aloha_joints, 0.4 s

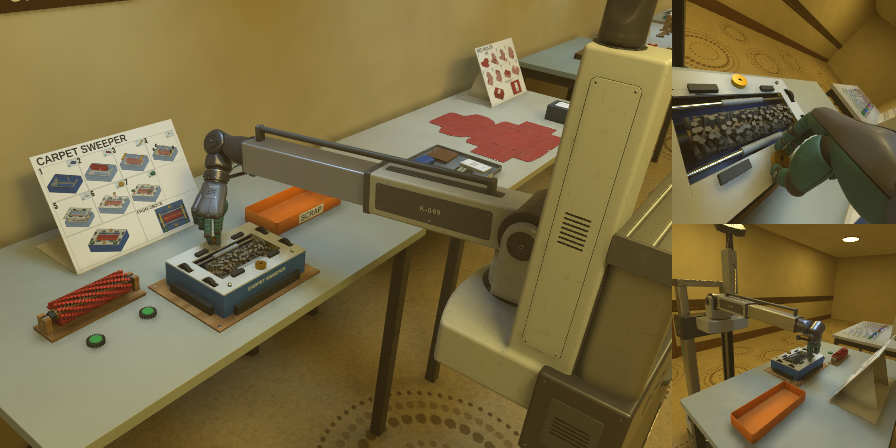R joints -4 85 329 33 -103 -116, 781 140 85, -1 0 -100, -53 85 0, 20, tips 14 30 121, 24 63 122, 6 66 123, -8 28 65, -17 31 57. Torso joints 709. Base. Camera -285 1101 912, 52 -71 -48, -78 -62 8
[-0.066, 1.486, 0.329, 0.574, -1.795, -2.016, 0.21, 0.014, 0.030, 0.121, 0.024, 0.063, 0.122, 0.006, 0.066, 0.123, -0.008, 0.028, 0.065, -0.017, 0.031, 0.057, 0.709, 0.000, 0.000, 0.000]

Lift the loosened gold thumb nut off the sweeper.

[-0.067, 1.499, 0.330, 0.577, -1.805, -2.007, 0.05, 0.015, 0.049, 0.115, 0.023, 0.056, 0.121, 0.006, 0.055, 0.119, -0.008, 0.028, 0.063, -0.016, 0.031, 0.058, 0.710, 0.000, 0.000, 0.000]
